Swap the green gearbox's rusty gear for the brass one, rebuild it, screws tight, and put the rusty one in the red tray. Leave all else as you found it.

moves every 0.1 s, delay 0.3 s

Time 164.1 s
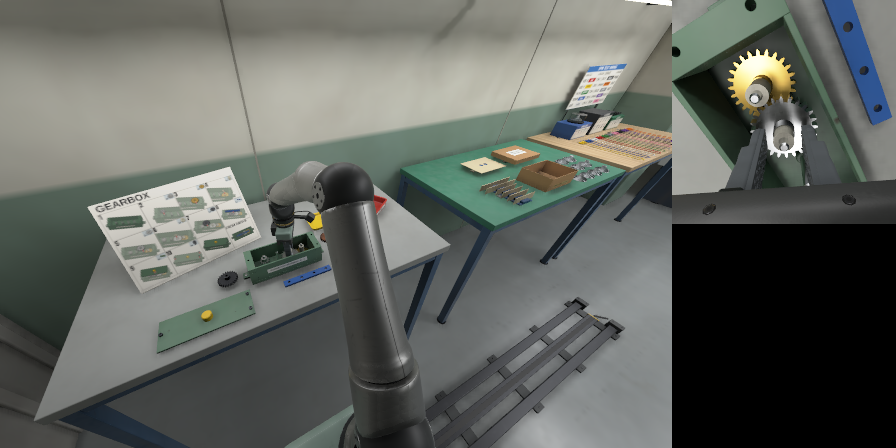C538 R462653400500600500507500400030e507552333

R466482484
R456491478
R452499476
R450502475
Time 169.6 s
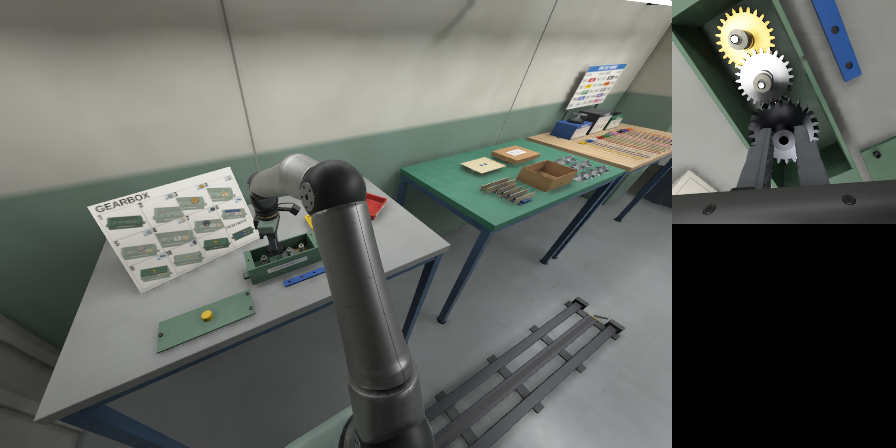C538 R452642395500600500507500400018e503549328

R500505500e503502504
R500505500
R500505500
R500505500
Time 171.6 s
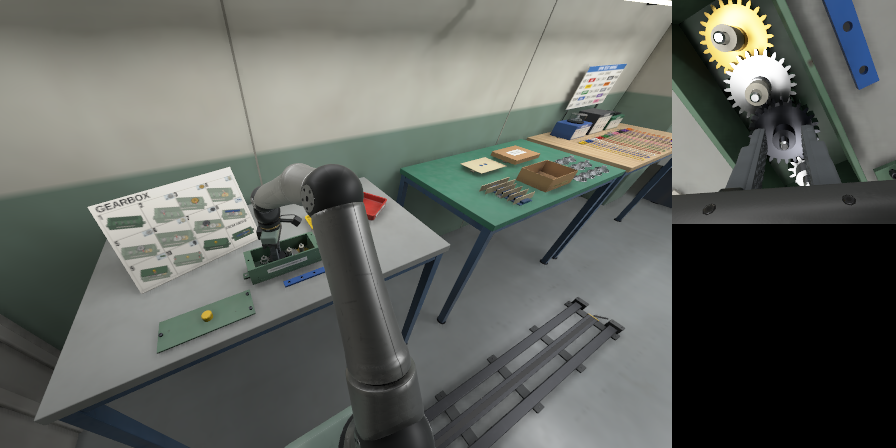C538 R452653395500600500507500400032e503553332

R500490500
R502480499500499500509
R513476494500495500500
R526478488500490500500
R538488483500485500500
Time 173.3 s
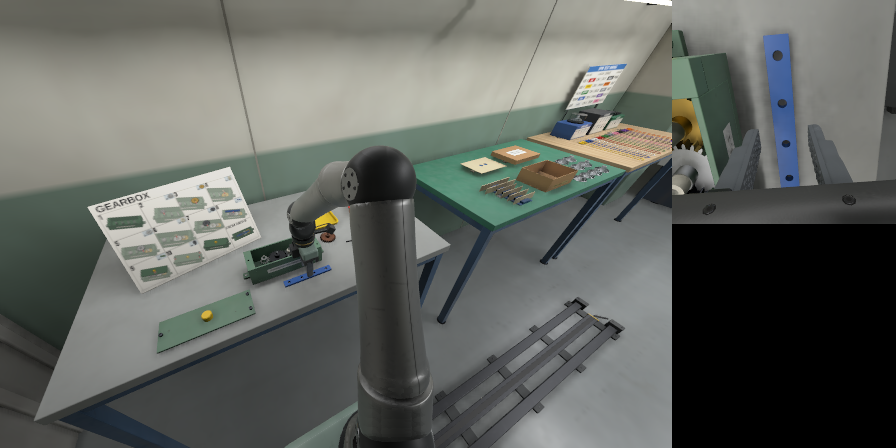C538 R480657382500600500545500411041e519542323

R500518500
R500514500
R500508500
hold
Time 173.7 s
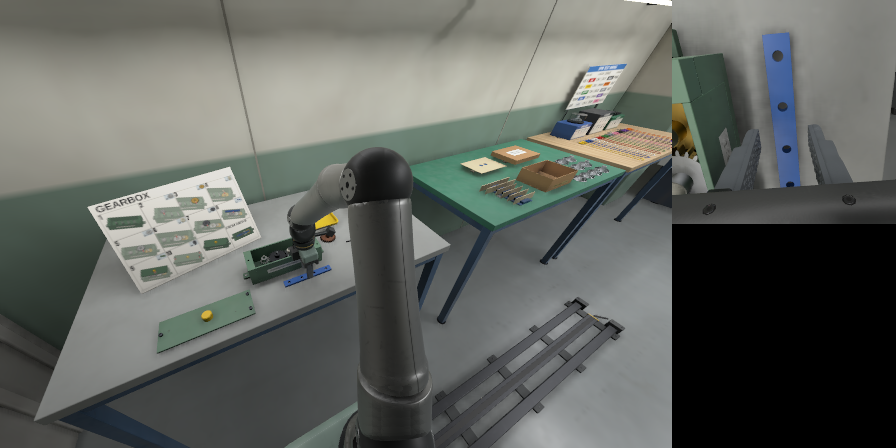C538 R480661382500600500545500410041e518544325

hold
R500500500500500500460
hold
hold
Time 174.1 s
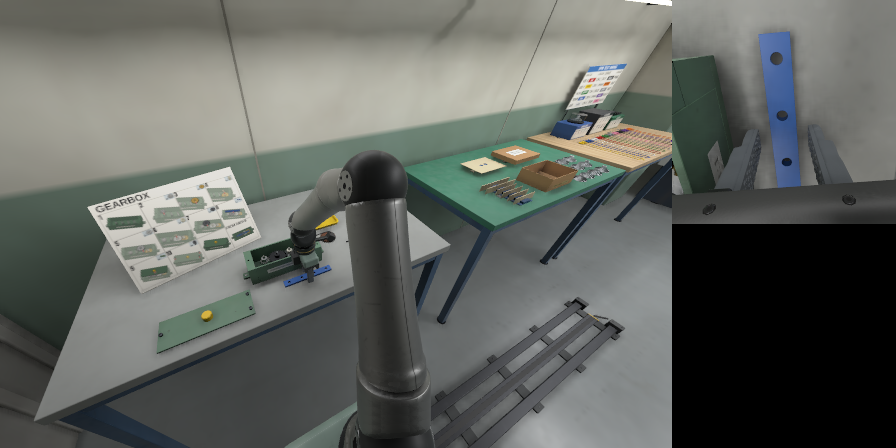C538 R480665382500600500544500410041e517545327

hold
R499498500
R499490500
R500480500
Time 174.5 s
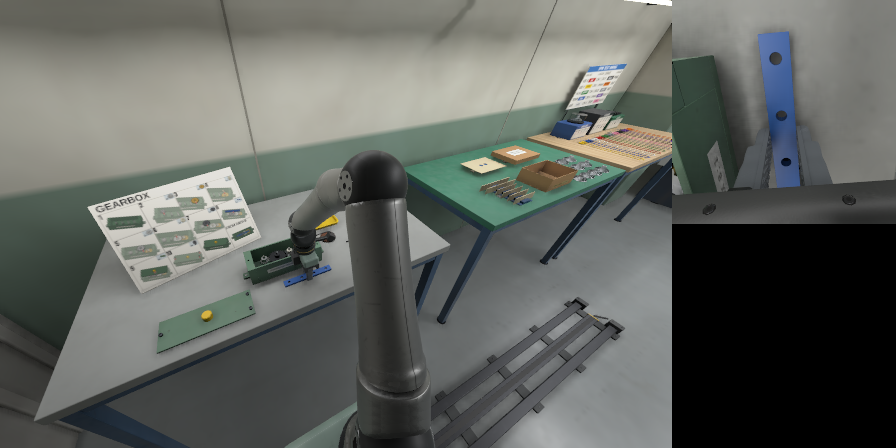C538 R480665382500600500544500410021e517545327

R501468500
R499460501
R492459505
R483465511
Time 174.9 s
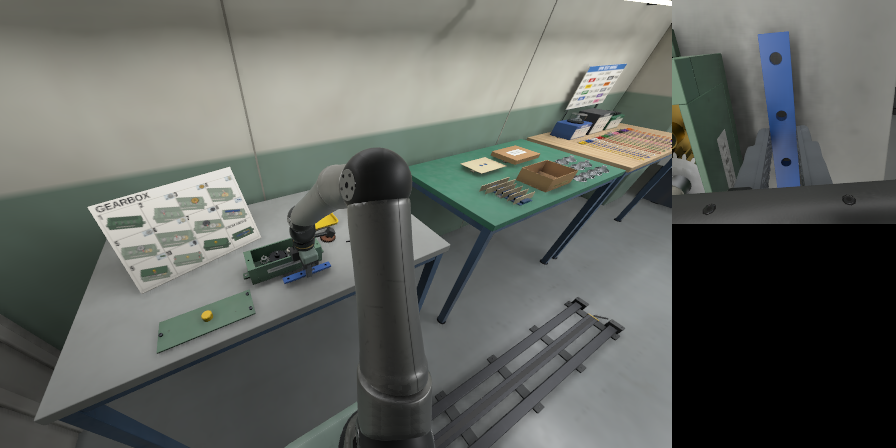C538 R480659382500600500545500410021e518543324

R472480519
R464494525
R462501526
R466503522
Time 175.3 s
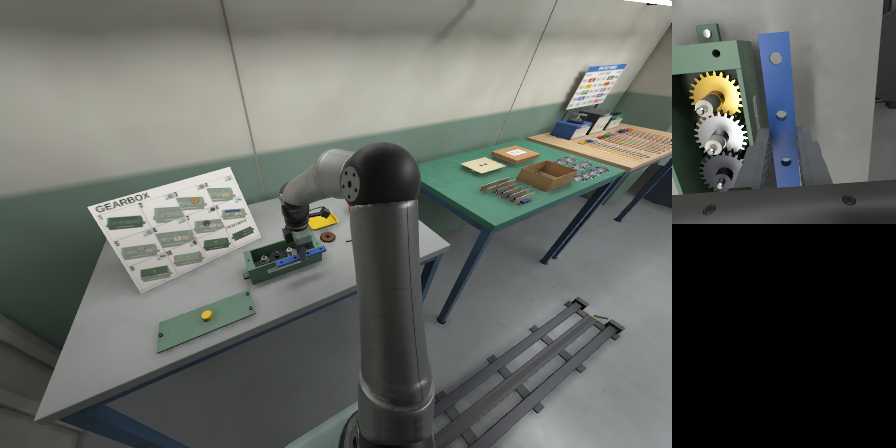C538 R474642386500600500544500410021e518540319

R477507515
R488511508
R496508503
R499503501
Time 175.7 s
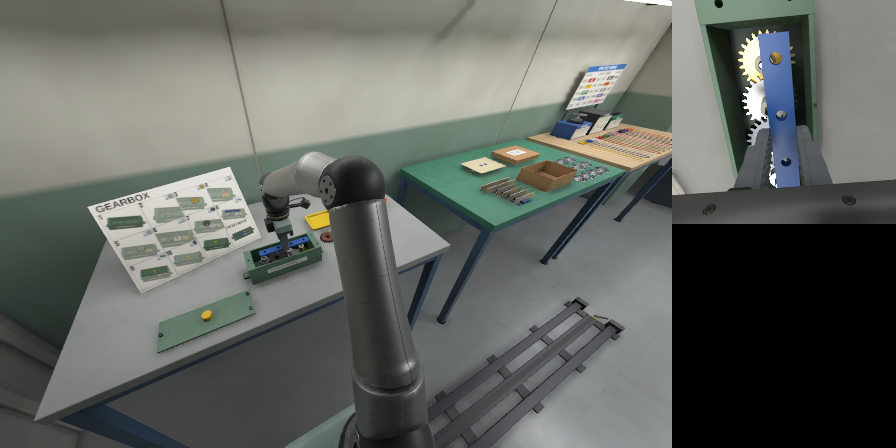C538 R459643396500600500544500410021e510548329

hold
hold
hold
R501501499
R501503499
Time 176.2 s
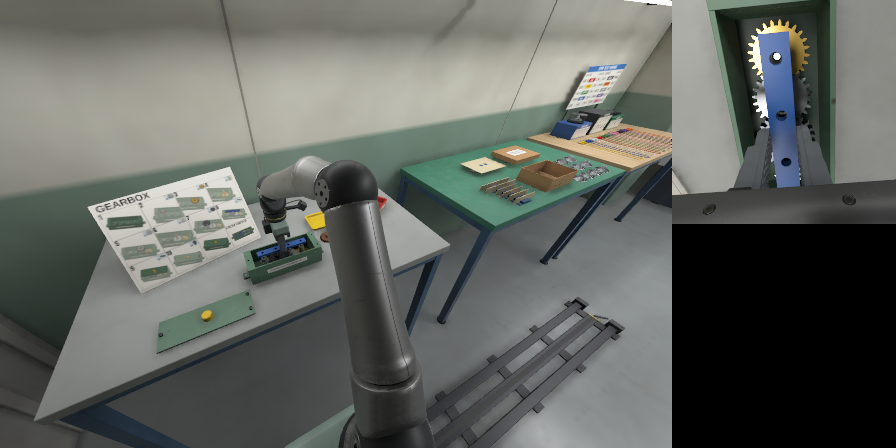C538 R457646397500600500544500410021e508551332

R501504500
R500505500
R500505500
R500505500
R500506500
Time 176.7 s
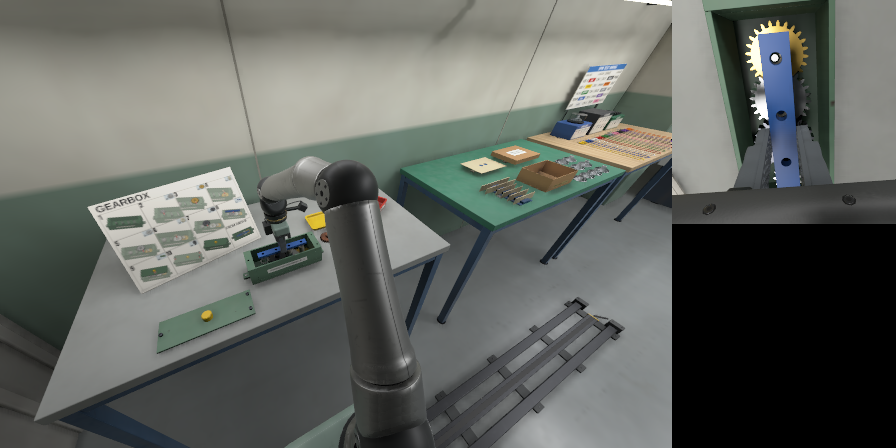C538 R458647397500600500544500410021e508551332

R500506500
hold
hold
R500500500500500500516
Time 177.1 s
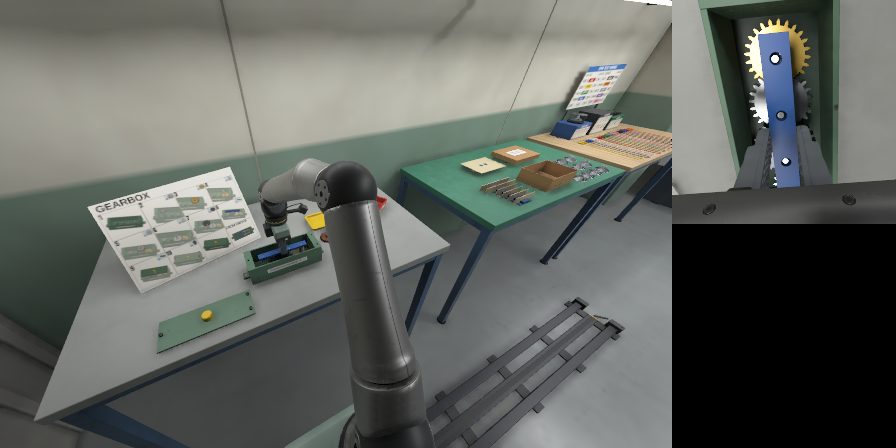C538 R458649397500600500545500410021e508552333

hold
hold
hold
hold
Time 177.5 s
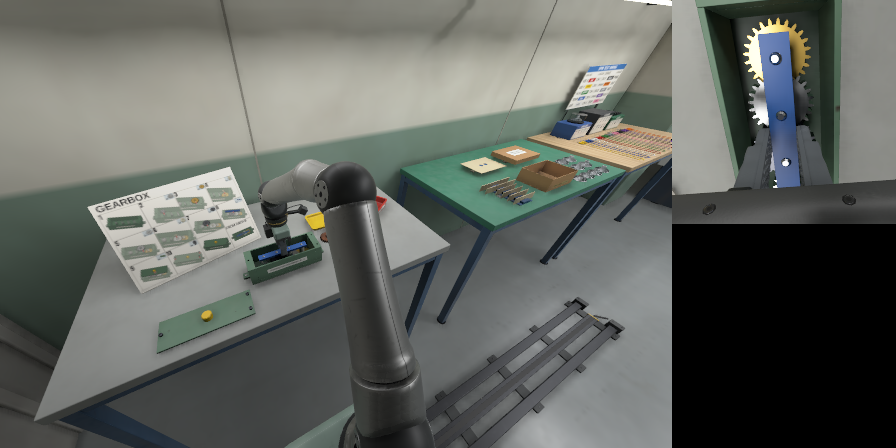C538 R458650397500600500544500410026e508552333

R500493499
R498481498500502500511
R489479487500511500500
R475486471500524500500
R466494460500532500500
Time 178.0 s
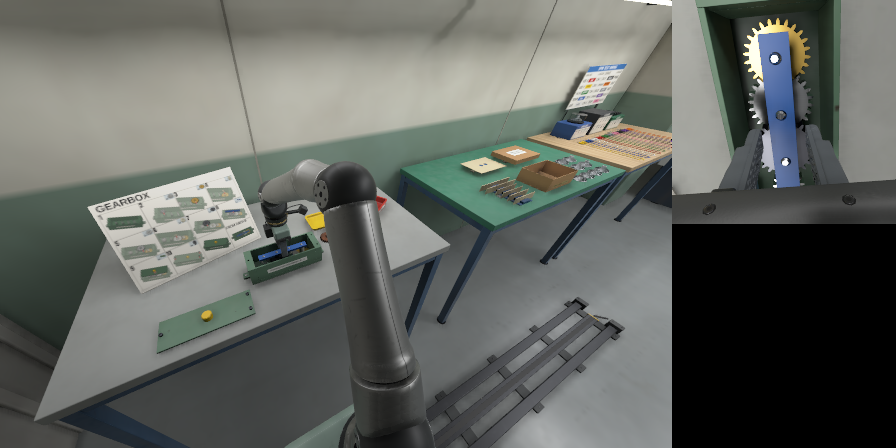C538 R458649397500600500544500410037e508552332

R462499456500535500500
R462501456500537500500
R462502456500537500500
R462502456500536500500
